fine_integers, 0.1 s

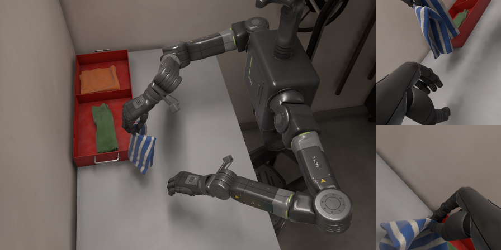R 530 127 250, 19 5 -98, 93 30 19, 0, tips 14 37 125, 21 50 126, 9 52 126, -12 47 122, -28 49 109. L 384 302 112, 16 -11 -98, -82 54 -20, 40, tips 15 -19 124, 21 -74 125, 4 -74 126, -12 -75 122, -28 -77 109. Base. Camera 462 894 1234, -9 -61 -79, -99 15 0
52987,12658,24960,17702,24372,2339,0,1417,3682,12546,2134,5021,12563,892,5209,12612,-1247,4673,12195,-2805,4886,10876,38401,30166,11213,-14407,26769,-2686,3989,1493,-1925,12421,2109,-7398,12545,432,-7429,12556,-1212,-7457,12174,-2758,-7667,10889,0,0,0

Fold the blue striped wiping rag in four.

52940,15784,22675,17688,24770,1981,0,2096,8219,9974,1823,2580,11378,530,3885,11916,-1244,4657,12188,-2793,4875,10871,38030,31330,11493,-14799,26641,-2416,4023,1466,-1902,12418,2112,-7394,12548,431,-7465,12544,-1209,-7462,12170,-2751,-7673,10886,0,0,0
